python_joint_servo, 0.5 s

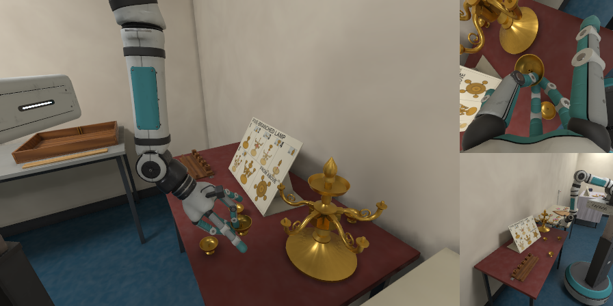R joints -54 68 119 -138 46 6, 418 291 145, 65 8 -75, -74 -11 -66, 1, tips 0 -8 146, 98 -32 141, 6 6 147, -6 6 147, -90 -29 144. Torso joints 898. Base. Camera 501 -153 544, -15 91 -40, 99 14 -7
arm.servo_j([-0.946, 1.186, 2.078, -2.411, 0.807, 0.108])
arm.gripper.move(0.001)
arm.move_thumb(0.000, -0.008, 0.146)
arm.move_index(0.098, -0.032, 0.141)
arm.move_middle(0.006, 0.006, 0.147)
arm.move_ring(-0.006, 0.006, 0.147)
arm.move_little(-0.090, -0.029, 0.144)
torso.move(0.898)
base.move(0.000, 0.000, 0.000)

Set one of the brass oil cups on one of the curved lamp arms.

arm.servo_j([-0.928, 0.979, 1.984, -2.340, 0.566, -0.245])
arm.gripper.move(0.000)
arm.move_thumb(0.000, 0.007, 0.136)
arm.move_index(0.100, -0.033, 0.140)
arm.move_middle(-0.004, -0.005, 0.138)
arm.move_ring(0.005, -0.007, 0.137)
